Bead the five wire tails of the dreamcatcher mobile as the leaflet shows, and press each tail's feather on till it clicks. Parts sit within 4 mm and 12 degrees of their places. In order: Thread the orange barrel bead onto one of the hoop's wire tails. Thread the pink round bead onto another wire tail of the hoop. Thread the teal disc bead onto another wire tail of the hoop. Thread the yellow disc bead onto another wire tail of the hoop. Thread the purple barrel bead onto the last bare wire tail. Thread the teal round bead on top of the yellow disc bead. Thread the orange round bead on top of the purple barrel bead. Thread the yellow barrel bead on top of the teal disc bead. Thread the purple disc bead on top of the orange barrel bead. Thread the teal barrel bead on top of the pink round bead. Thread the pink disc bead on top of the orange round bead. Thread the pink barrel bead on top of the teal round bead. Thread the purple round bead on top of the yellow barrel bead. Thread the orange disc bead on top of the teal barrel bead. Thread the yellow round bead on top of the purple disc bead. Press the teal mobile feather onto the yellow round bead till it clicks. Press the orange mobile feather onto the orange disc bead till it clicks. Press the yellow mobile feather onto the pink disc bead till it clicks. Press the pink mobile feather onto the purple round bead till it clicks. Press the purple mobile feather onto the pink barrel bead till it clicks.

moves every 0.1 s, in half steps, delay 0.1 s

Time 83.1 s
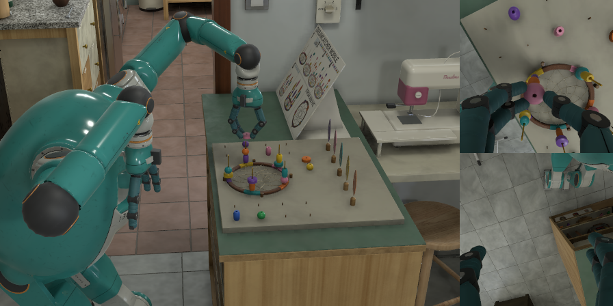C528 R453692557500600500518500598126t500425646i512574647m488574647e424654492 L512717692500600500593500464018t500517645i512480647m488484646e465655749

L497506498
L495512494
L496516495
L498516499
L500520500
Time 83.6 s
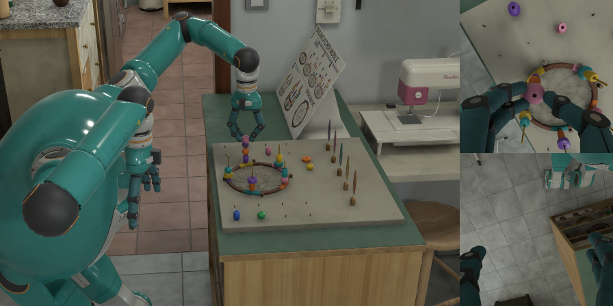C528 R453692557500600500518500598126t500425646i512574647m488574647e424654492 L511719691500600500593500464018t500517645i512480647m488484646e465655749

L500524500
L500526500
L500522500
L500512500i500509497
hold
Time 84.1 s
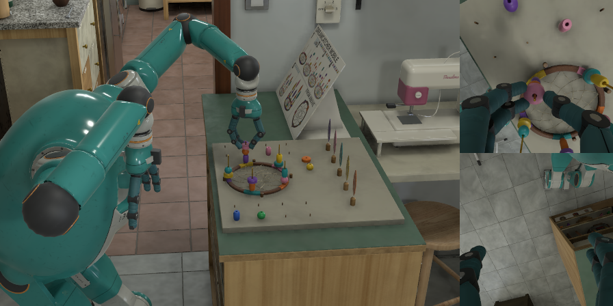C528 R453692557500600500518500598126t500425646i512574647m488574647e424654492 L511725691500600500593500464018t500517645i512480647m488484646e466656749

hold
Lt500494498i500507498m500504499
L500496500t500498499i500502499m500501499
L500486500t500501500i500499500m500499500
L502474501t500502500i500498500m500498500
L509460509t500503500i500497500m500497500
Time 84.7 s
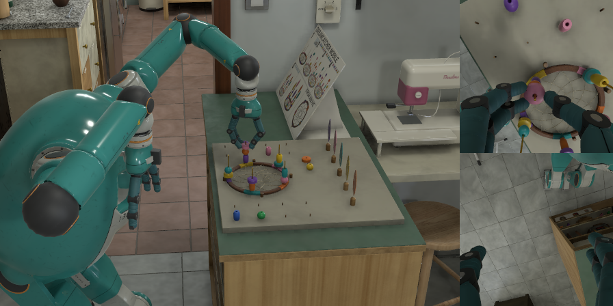C528 R453692557500600500518500598126t500425646i512574647m488574647e424654492 L511724691500600500593500464020t500518646i512479647m488483646e466656749

L520456520t500504500i500496500m500495500
L541486542t500507500i500496500m500493500
L558526559t500505500i500498500
L563552563e507504497
L558558557
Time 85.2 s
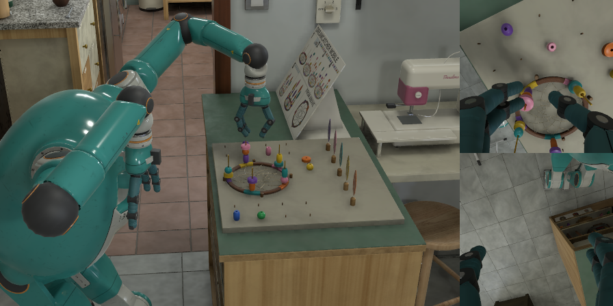C528 R453692557500600500518500598126t500425646i512574647m488574647e424654492 L519720699500600500593500464032t500525646i512475647m488476646e465656749

L541552539
L524544525
L512524511
hold
L500500500
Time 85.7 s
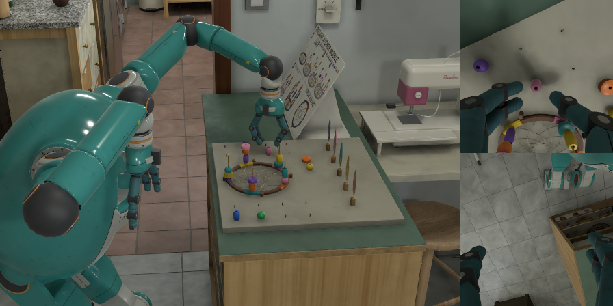C528 R453692557500600500518500598126t500425646i512574647m488574647e424654492 L529732709499600500593501464034t500526646i512475647m488475647e468658748

hold
L500504500t500495500i500505500m500504500
L503520500i500506500m500505500
L504536501t500494500m500505500
L502536501t500494500i500506500m500505500
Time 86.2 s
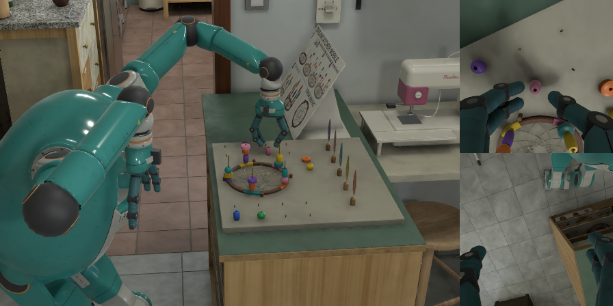C528 R453692557500600500518500598126t500425646i512574647m488574647e424654492 L529734709500600500593500464027t500522646i512478647m488478647e468658748

L500526500t500495500i500506500m500505500
L500514500t500494500i500506500m500505500
L500506500t500495500i500506500m500505500
Lt500495500i500506500m500505500
Lt500495500i500506500m500505500
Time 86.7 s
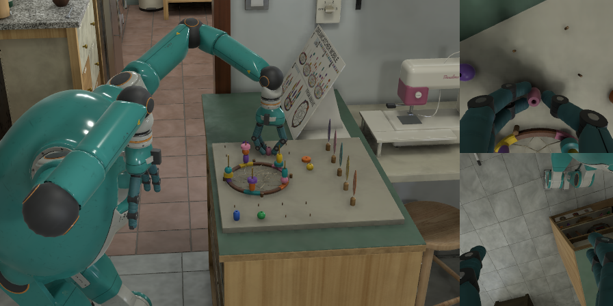C528 R453692557500600500518500598126t500425646i512574647m488574647e424654492 L530740709500600500593500464012t500514646i512486647m488485647e470659747

Lt500499500i500501500m500505500
L500498500t500497499i500503499m500501500
L500494500t500494497i500505497m500503498
L500488500t500491496i500507497m500505498
L500478500t500493497i500506498m500504498
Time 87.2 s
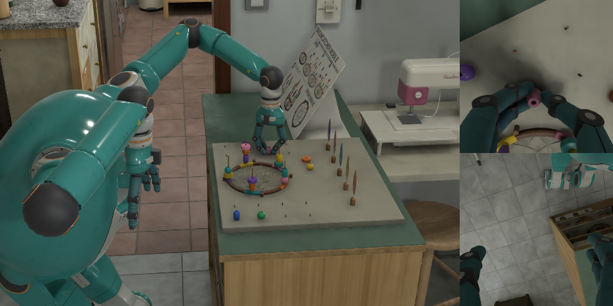C528 R453692557500600500518500598126t500425646i512574647m488574647e424654492 L530739709500600500593500464007t500512646i512489647m488487647e470659748

L500470497
L493460485
L486452468
L477446446
L468442428
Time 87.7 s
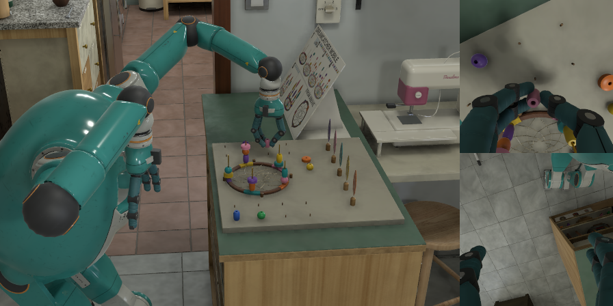C528 R453692557500600500518500598126t500425646i512574647m488574647e424654492 L528730706500600500593500464006t500512645i512489647m488488647e468657748

L460448419e513474482
L451456418e514474481
L439468421e512480484
L428480426t500493497i500506497m500505498e509480484
L425488433
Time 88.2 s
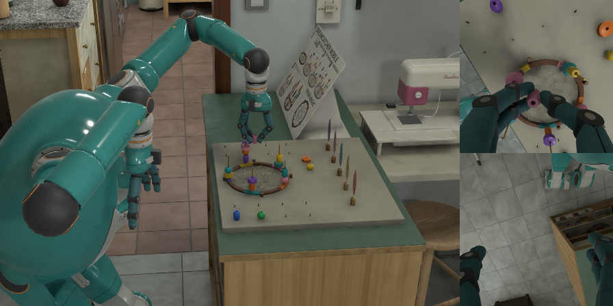C528 R453693557500600500518500598126t500425646i512574647m488574647e424654492 L517717685500600500593500464006t500512645i512489647m488488646e471652744

L426494442t500492497i500507497m500506498
L440500457
L458502469
L477502484t500493497i500506498m500505498
Lt500494497i500505498m500504498
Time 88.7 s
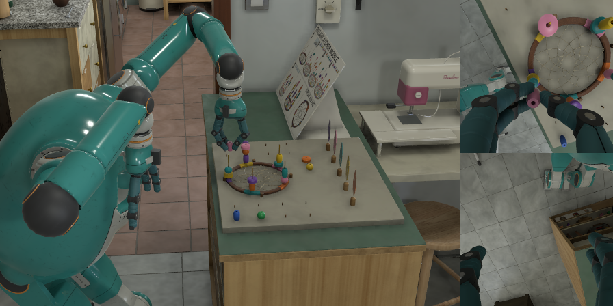C528 R453692557500600500518500598126t500425646i512574647m488574647e424654492 L500716671501600500593500464005t500511645i512490647m488488646e474648740

L500500500499500502500
Lt500494498
L500502500m500504499
L503508500499500504500
L507514497500500507500
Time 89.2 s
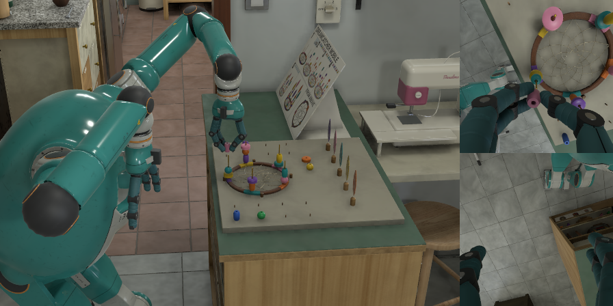C528 R453692557500600500518500598126t500425646i512574647m488574647e424654492 L499716670500600500593500464006t500512645i512489647m488488646e474648740

L507516497
L503516500
L499518502
L499522502
L500530500
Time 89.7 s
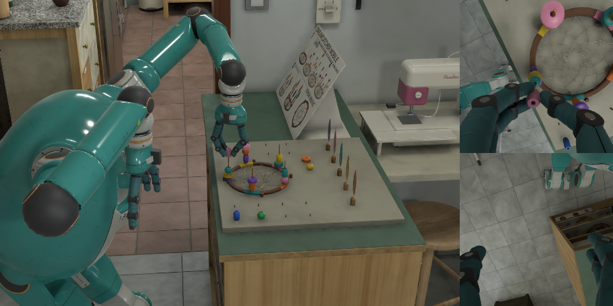C528 R453692557500600500518500598126t500425646i512574647m488574647e424654492 L500720670497600500593503464006t500512646i512489647m488488646e476649739

L501536498
L500530497
L500520500
L499510502
hold
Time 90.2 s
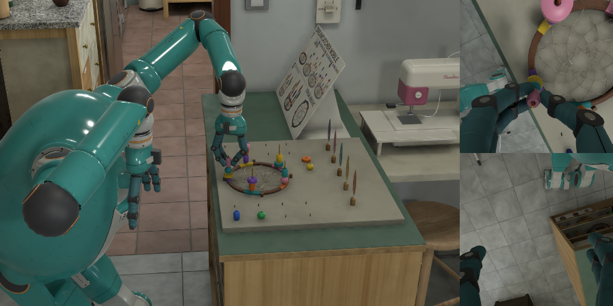C528 R453692557500600500518500598126t500425646i512574647m488574647e424654492 L500728670497600500593503464006t500512646i512489647m488488646e478651738

L500500500
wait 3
Lt500497499i500503499m500502499
L500494500t500501500i500501500m500501500e498490496
L500480500t500502500i500498500m500498500
L500464500t500503500i500497500m500497500
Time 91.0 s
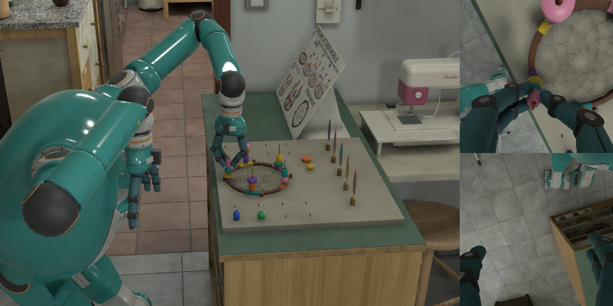C528 R453692557500600500518500598126t500425646i512574647m488574647e424654492 L500728670497600500593503464007t500512646i512489647m488487647e478650738

L499450504t500503500i500496500m500496500
L498442513t500508500i500492500m500492500
L489448539501500498500t500514500i500486500m500486500
L482464569m500490500
L478494588501500498500
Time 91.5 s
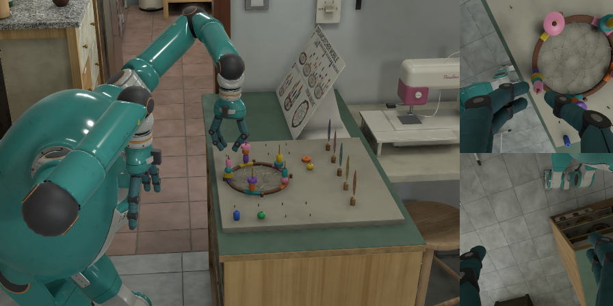C528 R453693557500600500518500598126t500425646i512574647m488574647e424654492 L499715673497600500593502464024t500521646i512481647m488479647e472649742

L481524595m500498500
L488540595501500498500
L498542595
L506542594501500498500e424548534
L514540594e432544525
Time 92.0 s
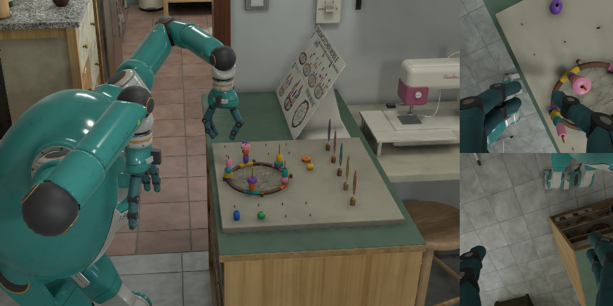C528 R453692557500600500518500598126t500425646i512574647m488574647e424654492 L495720698499600499593501464039t500529646i512473647m488473647e449662757

L520538588501500498500e447532516
L520536581e457522511
L517528565501500498500e471512506
L513518544e483506503
L507510525
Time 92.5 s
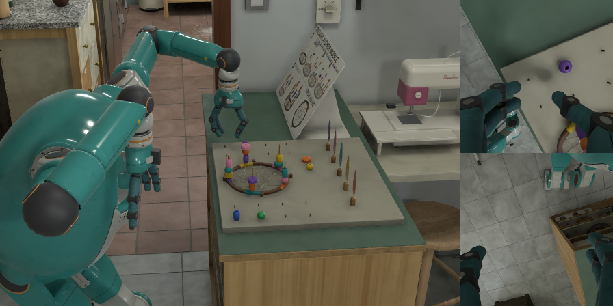C528 R453692557500600500518500598126t500425646i512574647m488574647e424654492 L498730720499600499593500464039t500529646i512473647m488473647e436670761

hold
hold
hold
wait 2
L501500498
hold
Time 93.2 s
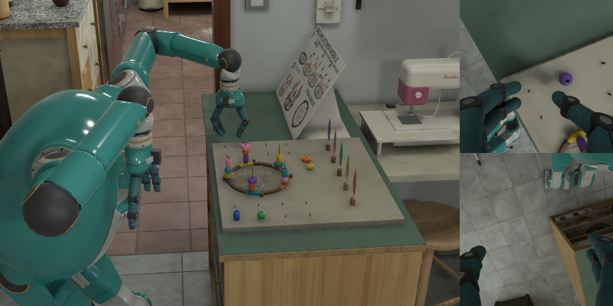C528 R453692557500600500518500598126t500425646i512574647m488574647e424654492 L499732724500600500593500464039t500529646i512473647m488473647e435670761

hold
hold
B505500500
B516502500
B528503500
B532503500
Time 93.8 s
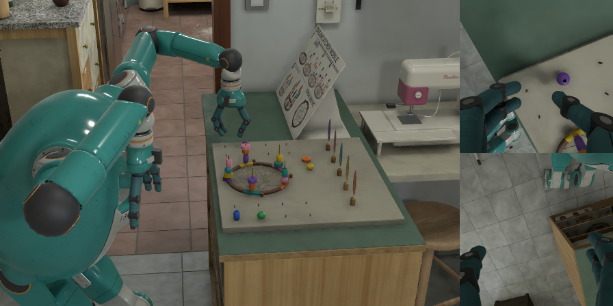C528 R454692557500600500518500598126t500425646i512574647m488574647e427654492 L501731723500600500593500464039t500529646i512473647m488473647e438670761

B525502500
hold
hold
hold
L500500500
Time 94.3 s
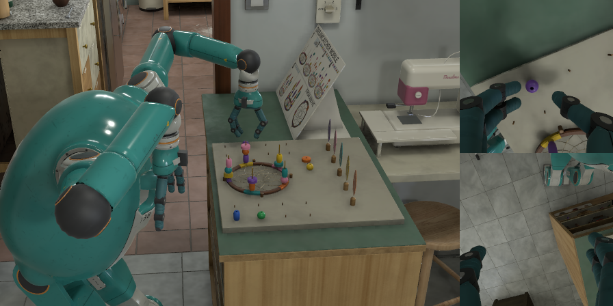C528 R466692556500600500518500598126t500425646i512574647m488574647e437654491 L512732722499600500593500464039t500529646i512473647m488473647e448670760

hold
hold
hold
L498522499t500496500i500503500m500503500
L498544499t500494500i500506500m500505500
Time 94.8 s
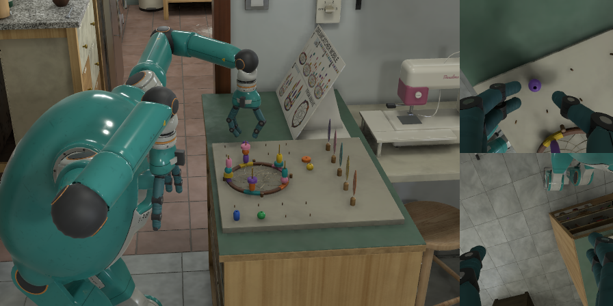C528 R465692556500600500518500598126t500425646i512574647m488574647e436654491 L512732722500600500593500464039t500529646i512473647m488473647e448670760

L500544500t500494500m500505500
L500530500t500494500i500506500m500505500
L500518500t500494500i500506500m500505500
L500508500t500494500i500506500m500505500
Lt500494500i500506500m500505500
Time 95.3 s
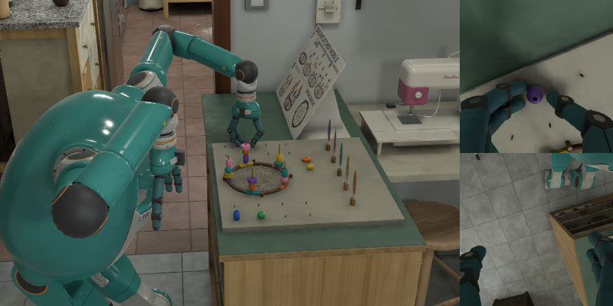C528 R465692556500600500518500598126t500425646i512574647m488574647e436654491 L512741722500600500593500464024t500520646i512480647m488479647e449669760

Lt500494500i500506500m500505500
Lt500494500i500507499m500505500
Lt500499499i500508499m500505500
L501498498t500500499m500505500
L500490500t500495498i500504499m500502499
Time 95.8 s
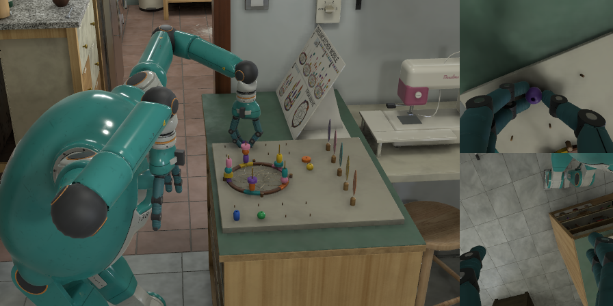C528 R465692556500600500518500598126t500425646i512574647m488574647e436654491 L512740722499600500593501464013t500514646i512483648m488485647e449669760

L500480500t500490497i500503498m500503498
L501470498t500489497i500504498
L509464487t500492497m500504498
L518462471i500507497m500506498
L532460452i500508497
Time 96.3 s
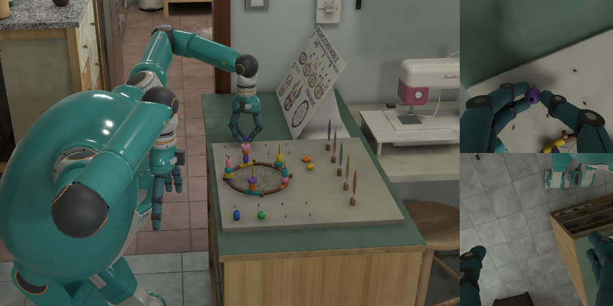C528 R465692556500600500518500598126t500425646i512574647m488574647e436654491 L512734721500600500593500464011t500512646i512483648m488485647e449668760

L540460438
L544460428
L547460425t500492497
L548462424
L547466425m500506498e573458454
